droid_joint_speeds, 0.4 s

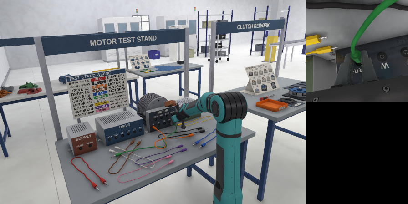R joints 19 0 117 37 22 -49, 744 -188 47, 72 -1 -69, 1 100 -1, 16. Base. Camera -438 643 735, 82 -46 -33, -51 -86 -5

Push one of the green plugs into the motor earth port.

[-0.02, 0.04, -0.04, -0.03, 0.00, 0.04, 0.90, 0.000, 0.000, 0.000]
